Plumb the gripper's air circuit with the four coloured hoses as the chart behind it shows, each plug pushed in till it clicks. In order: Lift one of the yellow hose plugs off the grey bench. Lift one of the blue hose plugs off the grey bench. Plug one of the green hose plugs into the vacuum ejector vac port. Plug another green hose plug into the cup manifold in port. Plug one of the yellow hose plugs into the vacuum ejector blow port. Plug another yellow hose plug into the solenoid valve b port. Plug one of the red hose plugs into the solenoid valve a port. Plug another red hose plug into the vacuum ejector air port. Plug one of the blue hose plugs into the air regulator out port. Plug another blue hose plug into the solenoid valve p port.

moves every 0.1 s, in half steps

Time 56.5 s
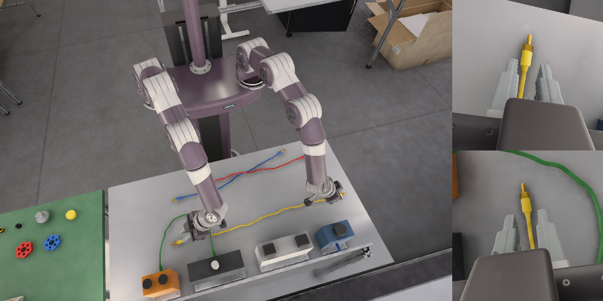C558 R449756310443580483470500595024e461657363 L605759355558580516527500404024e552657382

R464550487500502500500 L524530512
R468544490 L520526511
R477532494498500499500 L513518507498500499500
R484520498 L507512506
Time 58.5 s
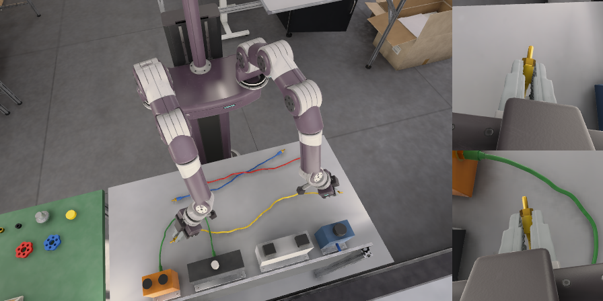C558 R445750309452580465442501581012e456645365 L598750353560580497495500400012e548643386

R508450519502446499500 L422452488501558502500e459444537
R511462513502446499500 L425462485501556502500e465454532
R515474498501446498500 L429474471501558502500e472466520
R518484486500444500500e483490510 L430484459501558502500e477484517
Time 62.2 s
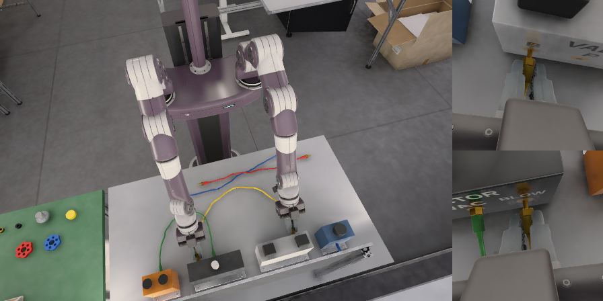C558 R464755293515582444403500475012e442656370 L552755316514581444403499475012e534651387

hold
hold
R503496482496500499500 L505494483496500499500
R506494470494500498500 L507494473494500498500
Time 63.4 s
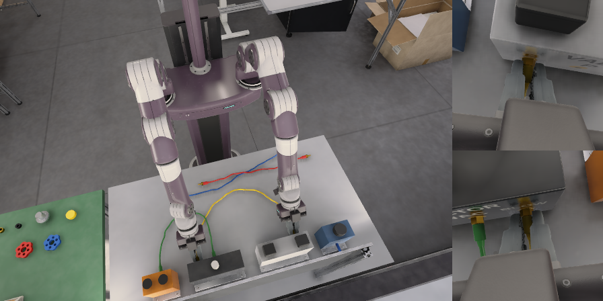C558 R465755290516581444403501474012e442656369 L553755314514582444403499475012e534652386

R498496508 L498496508
R496496507 L498496508
hold
hold
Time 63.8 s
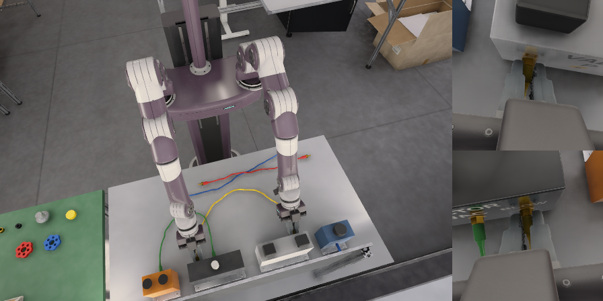C558 R465755290516581443403501475012e442657370 L553755314514581443403499475012e534651386

R497496505502500501516 L498496506500500500516
R498496501 L499496502
hold
hold
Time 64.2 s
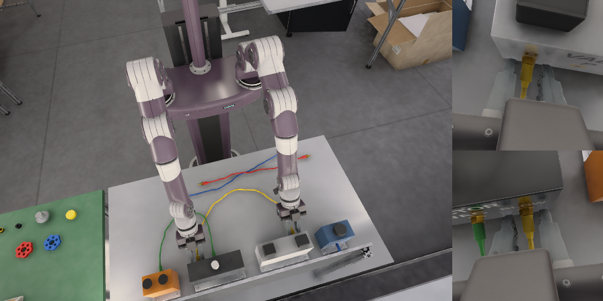C558 R464754291515581444403501475028e442656369 L552755314514581443403499475028e534651386

hold
hold
hold
hold
hold
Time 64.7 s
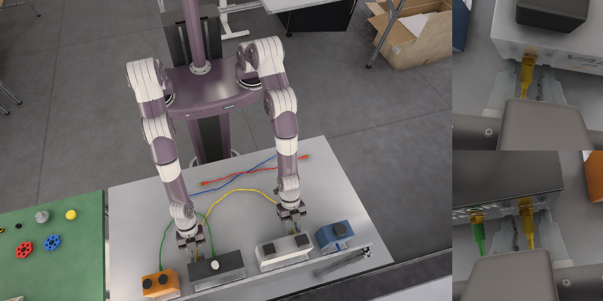C558 R465754290515582444403501475028e442656368 L553755314514581443403499475028e534652386

R499484520500502500500 L497482520500498500500
R498468541500508500500 L498466541500492500500
R498460564500524500500 L504460565500476500500
R497462582500542500506 L513462586502458501505
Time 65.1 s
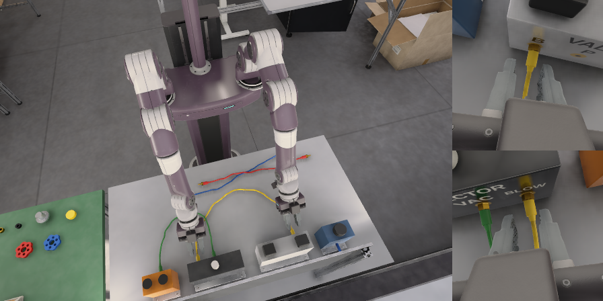C558 R465749298511582443402501483028e445647371 L553749322518581445406499467028e533643390

R498468595502554501500 L521470601502448501500
R500476603502558501507 L525480610502442501514
R505484609501560502500 L528486615502440501500
R506488611503560503509e564476541 L529490617504440501508e494482507
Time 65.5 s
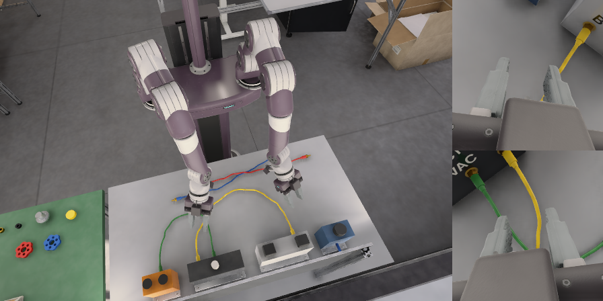C558 R466744319488582444403502524041e457634377 L558744344538582457426498432042e531632393

R506494611504560501500 L529494617504440501500
R508498612502560501506 L527496619502440501506
R510502612502560501500 L527502621502440501500
R512506613504560501500 L527506619504440501500
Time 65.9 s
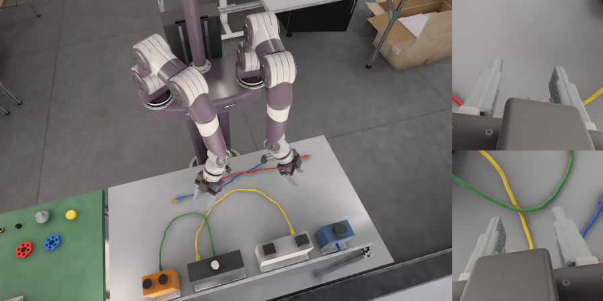C558 R468744343466583455422502563056e470631386 L564744369551583477462498408056e531628397

R512510613504560501500 L527510619504438501500
R513516611504560501500 L526516616502440499500
R513524602502556501500 L522522607502444499500
R512530588502548499500 L518528591502450501500
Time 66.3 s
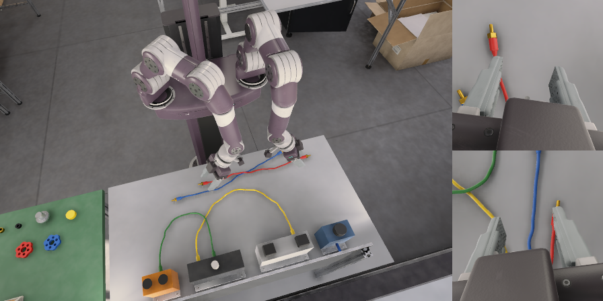C558 R472747366451583474456501590056e480634393 L570747393555584501504499400056e536630398

R507530562502538499500 L510530565502462501500
R502528533502526499500 L503528536502474501500
R498520514502514499500 L500518516502486499500
hold
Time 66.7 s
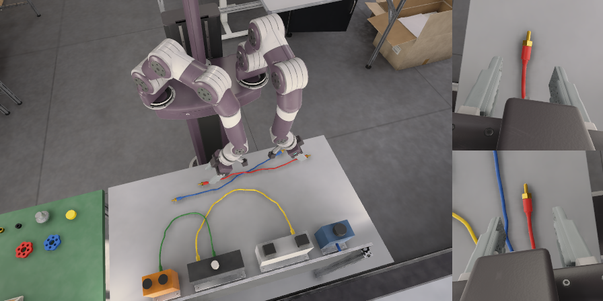C558 R473753374447584486474500597056e484639394 L572753402553584513524500403056e540636397

hold
hold
hold
hold
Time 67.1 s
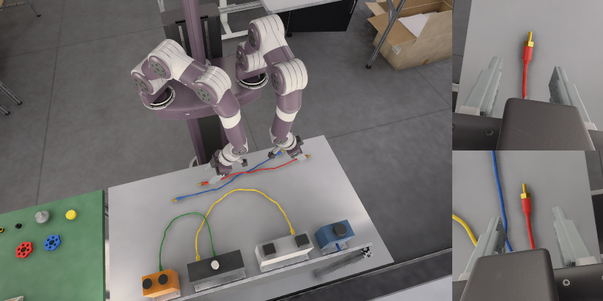C558 R473753374448584486475500597056e484639394 L572753402553583514525500403056e540636397

hold
R498500499 L496500499
hold
hold
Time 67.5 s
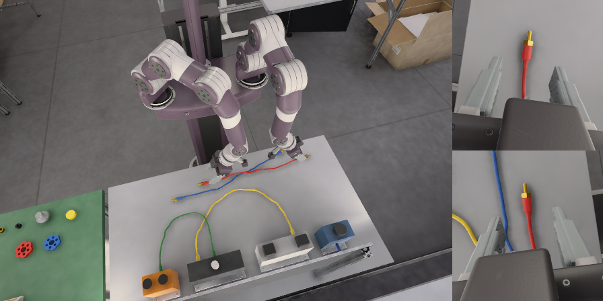C558 R473753374448584486475500597056e484639394 L572753402553583514525500403056e539636396

hold
R488522499500504500472 L509518506500498500473
R479544494500506500467 L520538509500498500467
R473552491500506500500 L526546511500498500500
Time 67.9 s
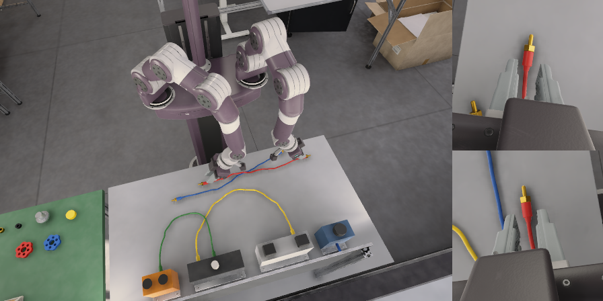C558 R470760373447584488478500597023e484644392 L575759403553583514526500403023e542641396

R473546493500504500500 L527544509
R476534498 L518532509
R484520500 L509518506498500499500
R491508502 L503506505
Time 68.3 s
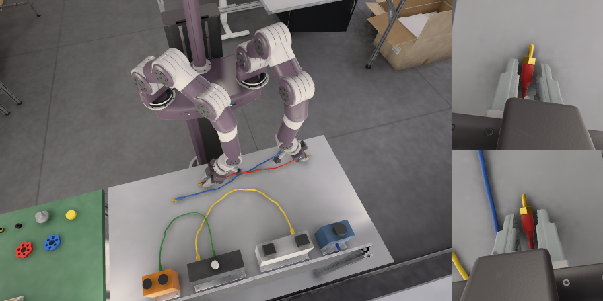C558 R466767372447584489479500598023e483651389 L579765404553584514526500404023e547648397

R496502501
hold
hold
R499498502500502500477 L498500499500500500477
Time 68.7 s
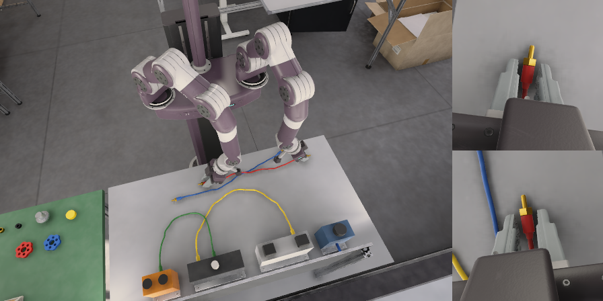C558 R466767372447584489479500598023e483651389 L579766404553584514526500403022e547648397

hold
L498498501
hold
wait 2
R497474497499492498500 L490476497500506500500
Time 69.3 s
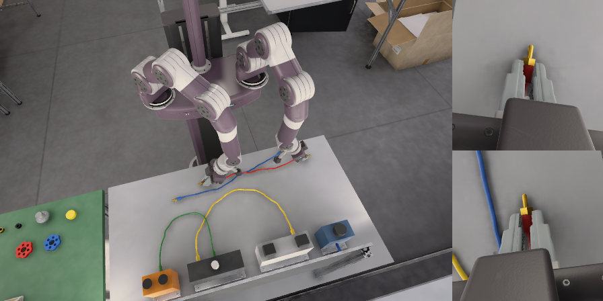C558 R466766372447584489479500598012e483651389 L579765404553584514526500403012e547648397

R498448491499484496500 L478452488498514501500
R500428477499466496500 L456432464495532503500
R504420460498450493500 L435424440495550505500
R508424444498442491500 L428428419495558505500
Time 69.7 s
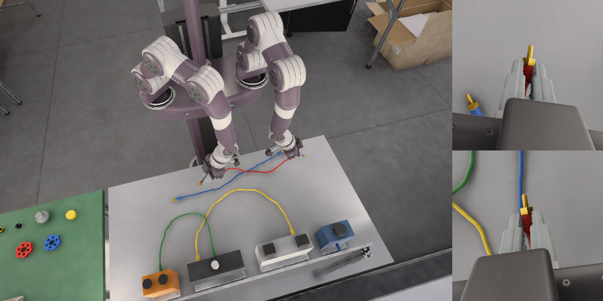C558 R468750365457586473452503587012e478636391 L569751394552585496498497400012e538635399

R514434431498438493500e449438507 L427438407494562507500
R518448422498438493500 L430452397494562507500
R522460417498440491500 L432462389492560506500
R525474411498440491500 L433474383492560506500
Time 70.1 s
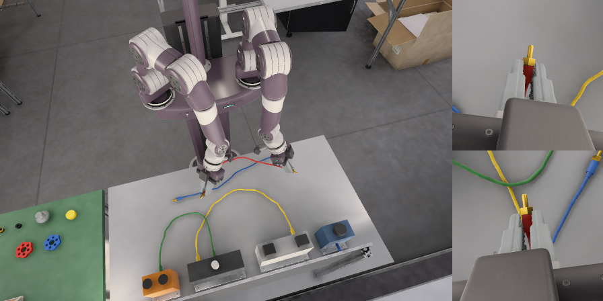C558 R471741351475588459421507561012e467625391 L556742375544586474460493409012e528624401

R529484406496438491500 L435484378492560506500
R530492402497440489500 L437494376492560506500
R530500402499442489500 L438498374492558508500
R530504400498444491500 L440500373494558509500
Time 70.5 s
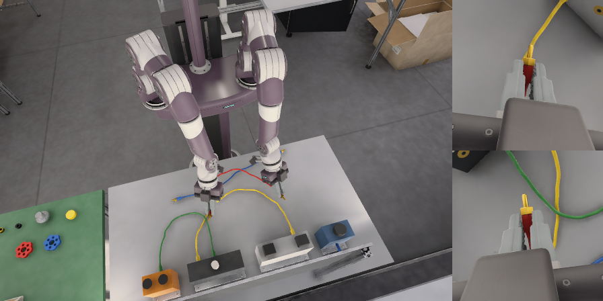C558 R478739327504588453402514516012e458626383 L540741345521586453423486438012e525626398

R530504402496448491500 L445502378494554507500
R523502419498458491500 L458500400493544504500
R518500439498466493500 L468498424493532502500
R516498448498472493500 L475496438496526501500
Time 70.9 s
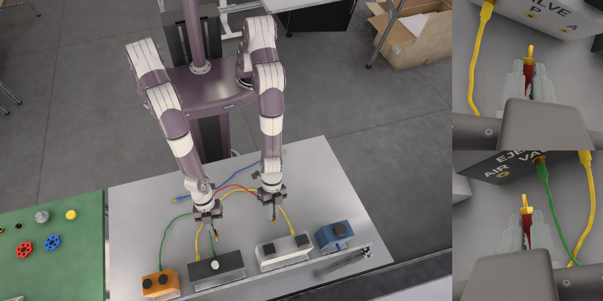C558 R482740312521587455402518489012e451634376 L532742326505585447409482462012e525635395

R511498457499478496500 L477498446498524501500
R510498463499482496500 L481500456497518503500
R506498477499490498500 L488500474498510501500
hold
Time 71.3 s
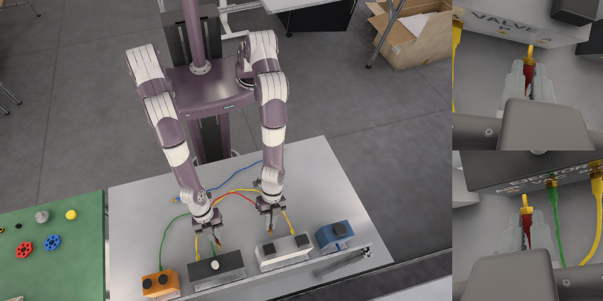C558 R484740304529586458405520476012e449639372 L528742316497584446405481475012e526635385

hold
hold
hold
R500500500
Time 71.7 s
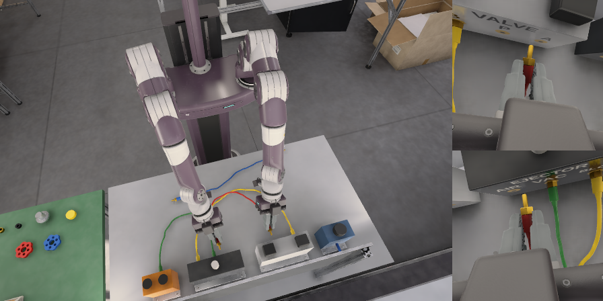C558 R484740304529586458405520476012e449639372 L528742317497584446405480475012e526635385

hold
L499500502
hold
hold
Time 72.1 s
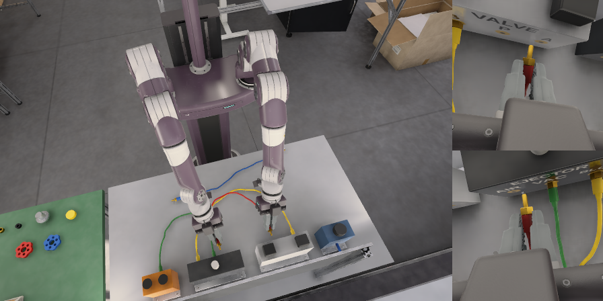C558 R484740304529586458405520476012e449639372 L528742316497584446405481475012e526635385

hold
L499498504
R503506503 L495504503
R509520506 L490516499
R516532508498498499500 L482530497
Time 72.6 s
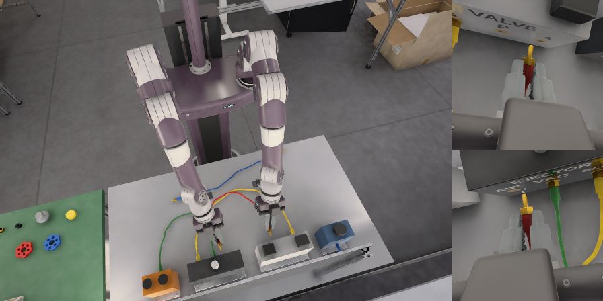C558 R485742304529586458405520476012e450641372 L527744316497584446405481475012e525637385

R520542509 L478538496498502501500
R523544508498500499500 L477540494
R522540504 L479536493
R520532501498500499500 L484528490
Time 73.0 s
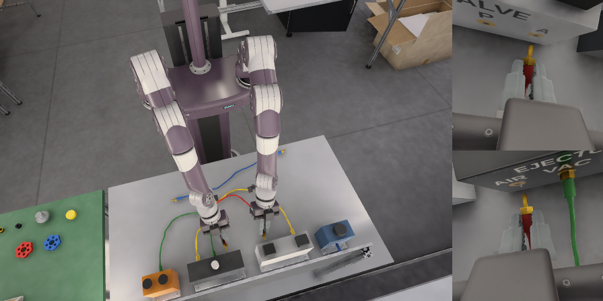C558 R490752305529586457405520475012e453650372 L523753314496584445405480476012e522646383

R513520497 L490516489
R508510494 L496506491
R504500491 L500500492
R502498492 L502498492
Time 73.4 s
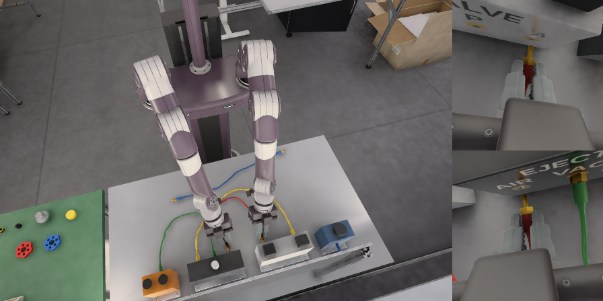C558 R492755303529585457405520475012e454653370 L522755312496584445405480476012e522649382

R503498490498500499500 L503498490
R503498488 L503498488498500499500
R503498488 L503498488
R501498488 L503498490
